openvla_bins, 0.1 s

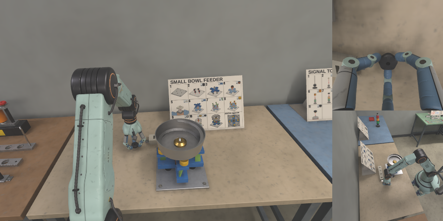R -161 175 1015, 5 83 55, -98 -8 21, 32, tips 0 -24 146, 22 13 146, -20 12 147. Base. Camera 718, -5 -84 -54

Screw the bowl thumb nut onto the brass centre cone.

127 114 119 128 128 128 32 128 128 128 128 128 128 128 128 128 128 128 128
